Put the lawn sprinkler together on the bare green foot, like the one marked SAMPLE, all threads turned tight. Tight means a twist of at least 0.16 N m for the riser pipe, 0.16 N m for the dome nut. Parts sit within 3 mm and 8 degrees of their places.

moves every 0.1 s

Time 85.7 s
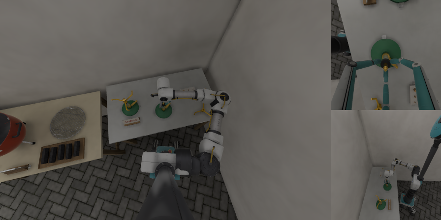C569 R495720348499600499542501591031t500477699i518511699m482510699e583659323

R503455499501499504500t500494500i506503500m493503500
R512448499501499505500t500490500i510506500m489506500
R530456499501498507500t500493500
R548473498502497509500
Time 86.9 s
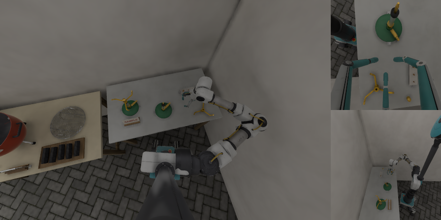C569 R545713347480598507533500594054t500467699i529517699m471516699e626660286

R560524498503497498500
R560524498502497497500
R558525498501497496500
R558527498500497494500
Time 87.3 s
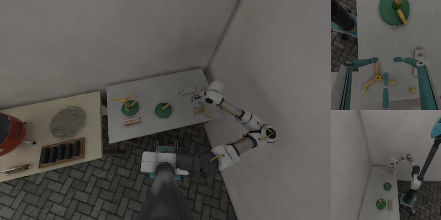C569 R566722346483598509530497595054t500467699i529517699m471516699e634662270

R556529499498497491500
R553532499497497489500
R547538500495496488500
R540541499495496488500
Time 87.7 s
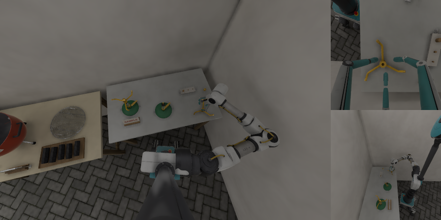C569 R583733345493600504526498597054t500467699i529517699m471516699e636664264

R525534499496497491500
R511522499497499495500
hold
hold
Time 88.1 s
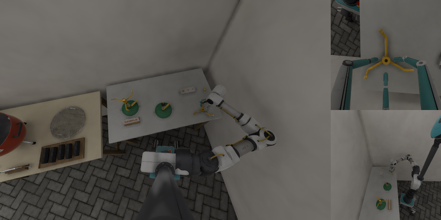C569 R590743345500600499524501597054t500467699i529517699m471516699e635667265

R499499499500500499500
R499499499
hold
hold
hold
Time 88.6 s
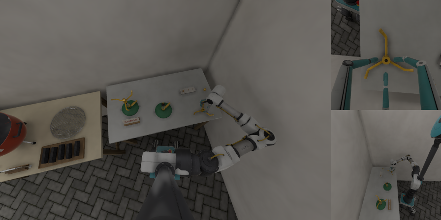C569 R590743345500600499523501597054t500467699i529517699m471516699e635667265

R498505499t500501500i499499500m501500500e501498499
R498513500t500505499i493496499m507496499
R499522500501500500500t500502500i499499500m502499500
R498527500t500502500i497499500m503499500
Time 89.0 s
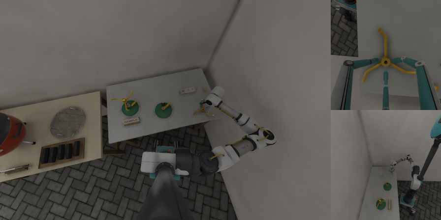C569 R590748345500600499523500597046t500470699i525515699m475514699e635667265

R499524499t500499501i502501501m499501501
R498517499
hold
hold
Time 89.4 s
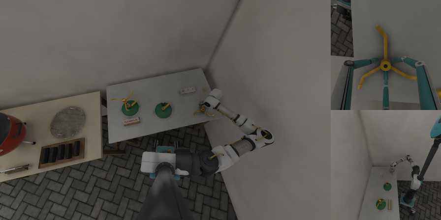C569 R590754345500600500523500597048t500469700i526515700m474515700e635669266

hold
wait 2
R499499499t500506500i495497500m505497500
Rt500511500i490495500m509494500
Rt500504499i494497499m505497499
